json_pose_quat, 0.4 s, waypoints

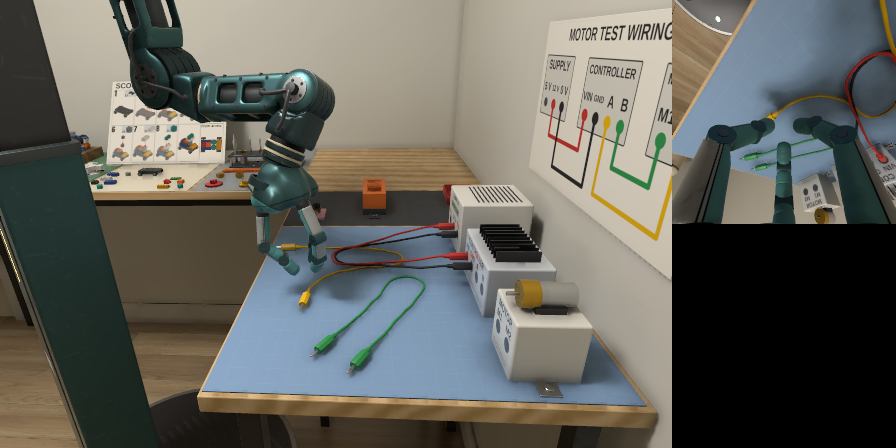R 152 -320 57, 8 -27 -96, 82 -53 22, 26, tips 0 -22 153, 19 11 152, -18 11 152. Base. Camera -211 -781 364, 63 68 -39, 72 -69 -3
{"arm": {"position": [0.152, -0.320, 0.057], "rotation": [0.138, 0.876, 0.462, -0.025], "gripper": 0.026, "thumb": [0.000, -0.022, 0.153], "index": [0.019, 0.011, 0.152], "middle": [-0.018, 0.011, 0.152]}, "base": [0.000, 0.000, 0.000]}

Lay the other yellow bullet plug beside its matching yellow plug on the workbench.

{"arm": {"position": [0.170, -0.295, 0.057], "rotation": [0.196, 0.947, 0.255, 0.001], "gripper": 0.027, "thumb": [0.000, -0.023, 0.153], "index": [0.017, 0.009, 0.152], "middle": [-0.018, 0.010, 0.152]}, "base": [0.000, 0.000, 0.001]}
